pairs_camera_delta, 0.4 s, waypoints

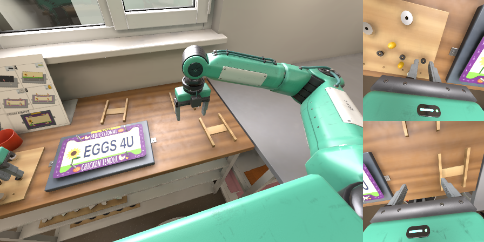R 37 -26 566, 0 66 75, 96 -21 18, 92. L -556 178 482, 0 66 75, 96 -21 18, 27. Base. Head -16 48. Camera 522, 0 -67 -75

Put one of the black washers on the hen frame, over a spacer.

R: position x=+0 y=+0 z=+0 | L: position x=-1 y=+11 z=+13 | base forward=+0 left=+0 turn_left=+0.0 | head pan=-0.1 tilt=+0.0
